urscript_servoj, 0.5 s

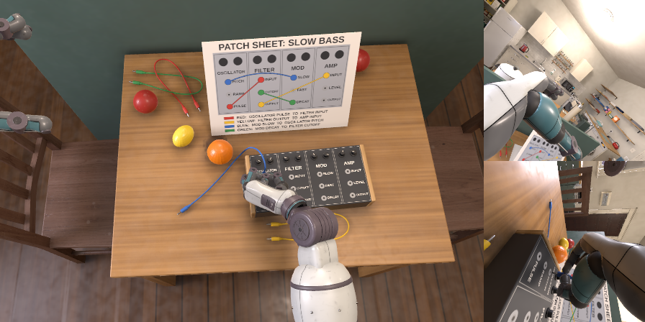R joints 74 31 -37 89 84 -52 -101, 887 -68 97, 76 28 -59, -31 95 6, 0, tips 25 44 134, 27 67 136, 9 56 78. L joints 99 33 -9 129 35 -97 106, 679 205 701, 70 -70 -16, -71 -69 -13, 119, tips 21 13 152, 30 -130 154, 6 -130 154. Torso joints 369. Base. Camera 535 -169 1154, 32 15 -94, 42 -91 0
servoj([1.2989, 0.5446, -0.6462, 1.5487, 1.4585, -0.9162, -1.7713]) # right
rq_move(255) # right
set_thumb([0.025, 0.044, 0.134]) # right
set_index([0.027, 0.067, 0.136]) # right
set_middle([0.009, 0.056, 0.078]) # right
servoj([1.7333, 0.5803, -0.1541, 2.2589, 0.6131, -1.6852, 1.8533]) # left
rq_move(0) # left
set_thumb([0.021, 0.013, 0.152]) # left
set_index([0.030, -0.130, 0.154]) # left
set_middle([0.006, -0.130, 0.154]) # left
set_torso([0.369])
set_base([0.000, 0.000, 0.0000])

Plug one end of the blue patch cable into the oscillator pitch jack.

servoj([1.2904, 0.5427, -0.6450, 1.5469, 1.4588, -0.9073, -1.7824]) # right
set_thumb([0.026, 0.054, 0.129]) # right
set_index([0.030, 0.056, 0.129]) # right
set_base([0.000, 0.000, -0.0003])
